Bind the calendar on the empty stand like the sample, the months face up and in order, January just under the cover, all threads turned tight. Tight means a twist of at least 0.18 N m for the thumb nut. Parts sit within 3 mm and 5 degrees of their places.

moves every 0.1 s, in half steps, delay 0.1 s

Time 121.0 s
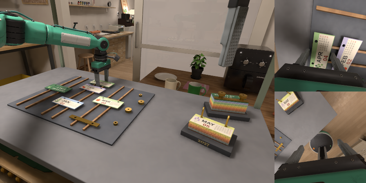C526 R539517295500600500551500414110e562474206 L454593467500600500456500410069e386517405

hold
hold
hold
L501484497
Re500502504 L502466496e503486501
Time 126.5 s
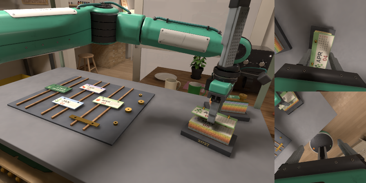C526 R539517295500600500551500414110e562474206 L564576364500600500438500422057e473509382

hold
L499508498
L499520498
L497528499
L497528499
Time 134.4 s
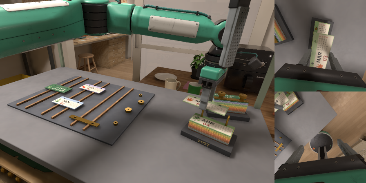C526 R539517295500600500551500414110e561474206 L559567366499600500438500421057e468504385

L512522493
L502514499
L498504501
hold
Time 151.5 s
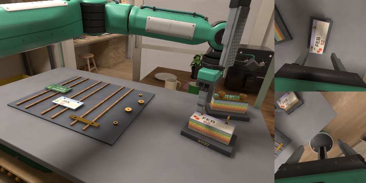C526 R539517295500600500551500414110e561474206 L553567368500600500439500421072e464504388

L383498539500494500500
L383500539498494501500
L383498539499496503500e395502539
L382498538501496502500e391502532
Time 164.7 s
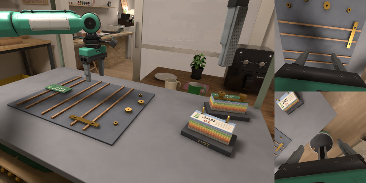C526 R539517295500600500551500414110e561474206 L457566418501600500452500413072e363516397

L390516554500494500500
L392524553501494502500e441526459
L394532554501496502500e452524464
L398542551e457520465
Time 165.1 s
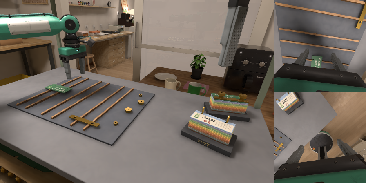C526 R539517295500600500551500414110e562474206 L430570432500600500456500410072e347522387

L405550547501496502500e465514470
L416548540e474508476
L438538529500498500500e483506484
L459524518500498500500
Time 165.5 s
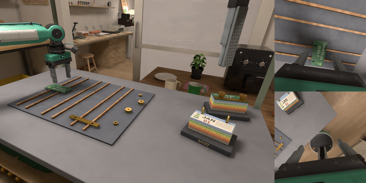C526 R539517295500600500551500414110e562474206 L409581442500600500458500409072e339525380

L480510510
L492502503
hold
hold
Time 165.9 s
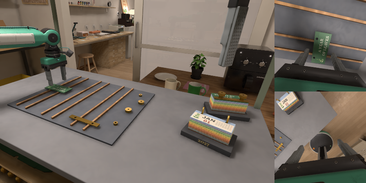C526 R539517295500600500551500414110e562474206 L403585445500600499459499409072e338526378

hold
hold
L501496494
hold
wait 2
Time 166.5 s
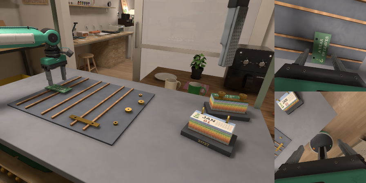C526 R539517295500600500551500414110e562474206 L403584445500600500459500409072e338526378

L499508498
L499520498
L499530498
L498534497502498499500
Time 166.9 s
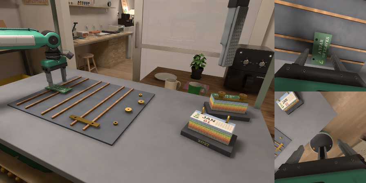C526 R539517295500600500551500414110e561474206 L403588445500600499459499409072e338525378

L498526497
L501516497
hold
hold
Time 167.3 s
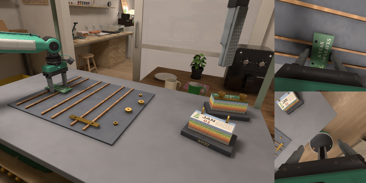C526 R539517295500600500551500414110e561474206 L403594445500600500460500409072e338525378

L498496497500500500474
hold
hold
hold
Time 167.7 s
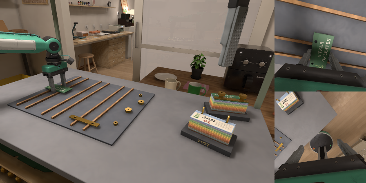C526 R539517295500600500551500414110e562474206 L403593445500600500460500409057e338525378

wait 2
L499484498
L502466496
L519446488500502500500e505504504
L537432477e510506508
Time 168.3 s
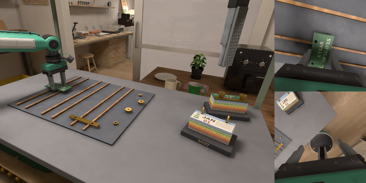C526 R539517295500600500551500414110e562474206 L403591445500600500460500409057e338525378

L562426464500502500500
L585432452500504500500
L598442446501504502500
L604450443500504500500
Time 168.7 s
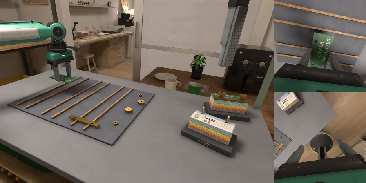C526 R539517295500600500551500414110e562474206 L416576438500600500458501409057e341524382

L607460441497506499500
L610472442500506500500
L613484440500506500500
L612492438499506498500
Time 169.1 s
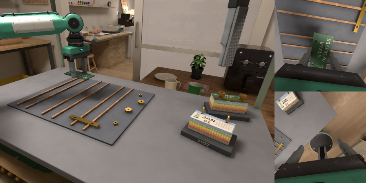C526 R539517295500600500551500414110e562474206 L441567426500600500454500411057e354519391

L612494438499506498500
L613496440e600466537
L610498439500506500500
L611496441
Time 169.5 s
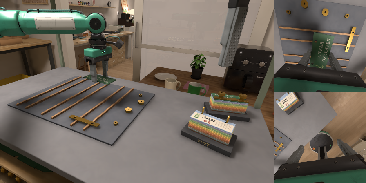C526 R539517295500600500551500414110e561474206 L466567413500600500451500413057e374512401

L612498438499506498500
L613496440499506498500
L613496440502506499500e619478506
L612496438502504499500e621480498
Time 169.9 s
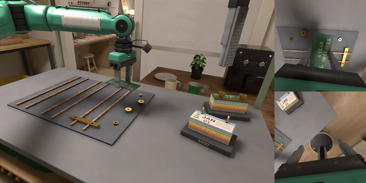C526 R539517295500600500551500414110e561474206 L491566401499600500447499415057e398507406

L612498438499504498500e623486490
L613498440499506498500e621488482
L611496441502506499500e624490473
L610496439502506499500e622494465
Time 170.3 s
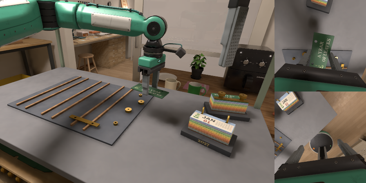C526 R539517295500600500551500414110e561474206 L517566388500600499444499417057e425503404

L612498438e619500457
L613498440499504498500e617504449
L610496442499506498500e614506441
L605498445502506499500e604508436
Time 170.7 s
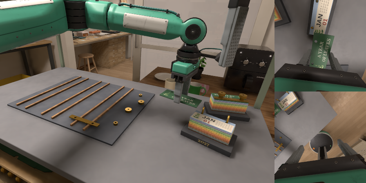C526 R539517295500600500551500414110e561474206 L542566375499600500441499420057e451502395

L587502454502504499500e590514440
L563508466501504497500e565516453
L535518481e540516470
L513522494
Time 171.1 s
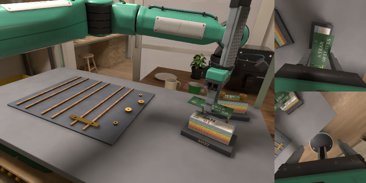C526 R539517295500600500551500414110e561474206 L561567366499600500438499422057e470504383

L502514499
hold
hold
L497498499
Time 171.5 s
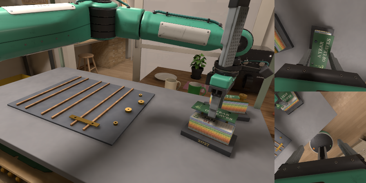C526 R539517295500600500551500414110e561474206 L564571364500600500437500422057e472506382

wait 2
L496498500
L497498502
L497498502
hold
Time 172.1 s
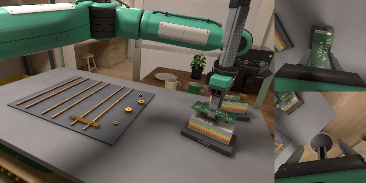C526 R539517295500600500551500414110e561474206 L564571364500600500437500422057e472506382

hold
hold
L500500496
L501502494
L502504496500498500500
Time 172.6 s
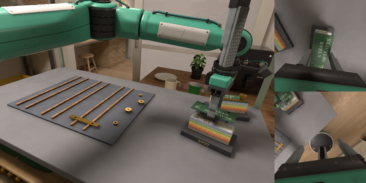C526 R539517295500600500551500414110e561474206 L564571364500600500437500422057e472506382

L501506497
L500506496
L498508497
L497508499
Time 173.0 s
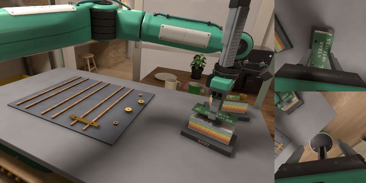C526 R539517295500600500551500414110e561474206 L565573364500600500438500422057e473507382

L497508499
L499508498
L499508498
L497508499
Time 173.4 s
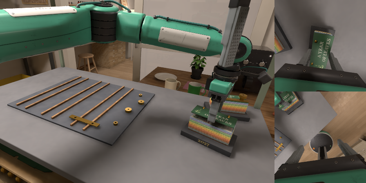C526 R539517295500600500551500414110e561474206 L565575364500600500438500422057e473508382

L497508499
L497508499
L499508498
L499506498
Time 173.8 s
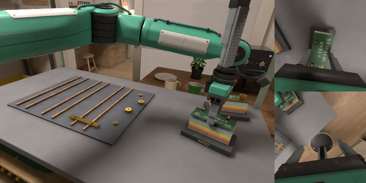C526 R539517295500600500551500414110e561474206 L565577364500600500438500422057e473510382

L497504499
L497502499
hold
hold
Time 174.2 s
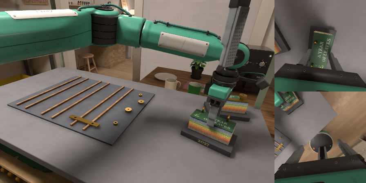C526 R539517295500600500551500414110e561474206 L565579364500600500438500422057e473510382

L499500498500500500515
hold
L497498499
hold
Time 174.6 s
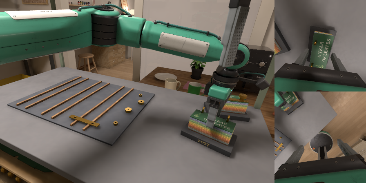C526 R539517295500600500551500414110e561474206 L565579364500600500438500422072e473511381

L497490499
L496478498
L486460500e495478503
L469440503e481466514
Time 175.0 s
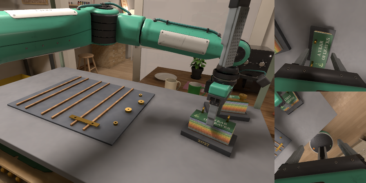C526 R539517295500600500551500414110e561474206 L564576364500600500438500422072e473510382

L441442508500498500460e454468533
L409464512500494500460e426476551
L385484515500492500460e411488557
L376494516500492500480e401496557
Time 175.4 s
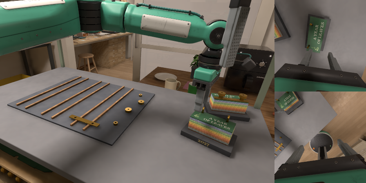C526 R539517295500600500551500414110e561474206 L549567366501600500440501420041e461502389

L371498516499492503500e395498551
L371500516499492503500e391500544
L373500515498492501500e387502537
L373500515498492501500
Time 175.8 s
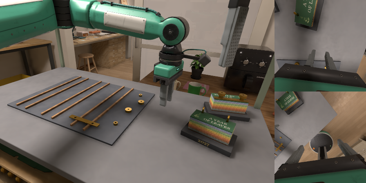C526 R539517295500600500551500414110e561474206 L521566369501600500445501416031e437501401

L373502515501492502500
L373508515501492502500
L373516515499492503500
L375526514499492503500
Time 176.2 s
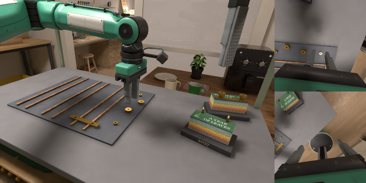C526 R539517295500600500551500414110e561474206 L494568373501600500450501413031e410504406

L379536514501494502500
L384546513500494500500
L394550511498494501500
L406548508499494503500
